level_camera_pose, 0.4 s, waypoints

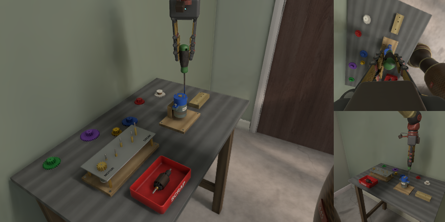R 52 288 800, 0 100 -1, 98 0 -19, 32. Camera 550, -2 55 84, 100 3 0
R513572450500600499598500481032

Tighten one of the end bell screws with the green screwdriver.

R513572450500600499542500409000
